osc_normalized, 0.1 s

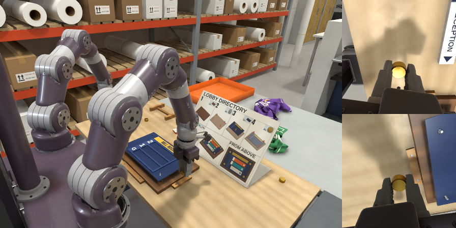R 420 -114 104, 1 -1 -100, 10 100 -1, 24. L 382 435 104, 1 0 -100, 98 -21 1, 24. Base. Camera -77 -593 714, 58 67 -47, 76 -65 2

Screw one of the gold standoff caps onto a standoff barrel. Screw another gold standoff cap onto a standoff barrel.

[-0.081, 0.124, 0.002, -0.001, -0.003, 0.082, 1.00, -0.012, -0.099, -0.003, 0.003, -0.007, 0.110, 1.00, 0.000, 0.000, 0.000]
